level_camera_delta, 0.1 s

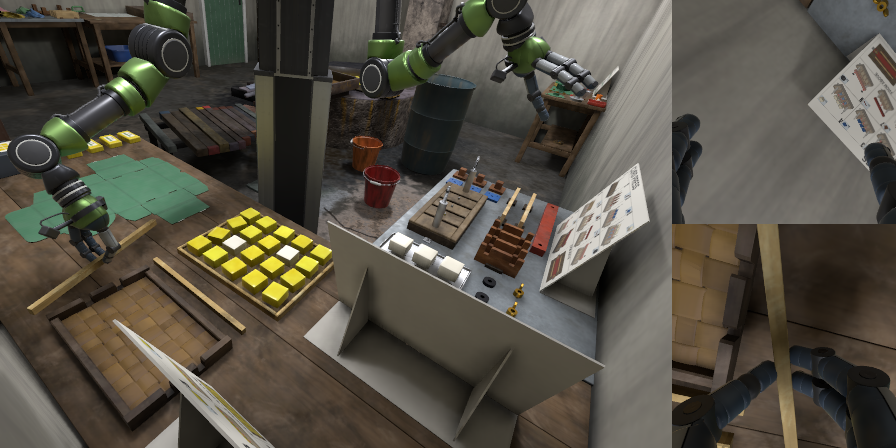R -473 552 563, 0 100 -2, -96 0 27, 7, tips 0 -13 145, 12 11 147, -12 11 147. L 473 140 685, 60 56 -57, 19 59 79, 126, tips 0 75 145, 12 -74 147, -12 -74 147. Base. Camera 622, 6 58 81, 99 -11 0

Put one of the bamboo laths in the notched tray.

R495488501499475502493t500510496i500491496m500491496 L500500500i500500500m500500500 B500500500
